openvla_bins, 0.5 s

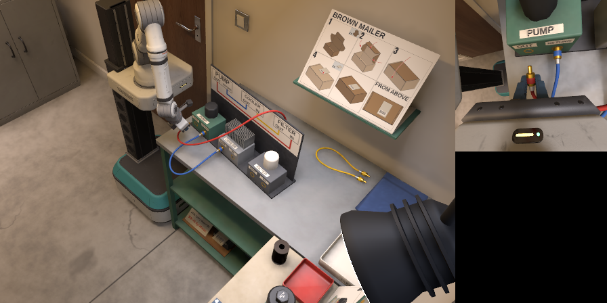R -200 -115 1825, 21 27 94, 67 66 -34, 16. Base. Camera 1374, 2 -67 -75

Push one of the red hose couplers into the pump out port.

134 135 163 129 136 135 1 128 128 128
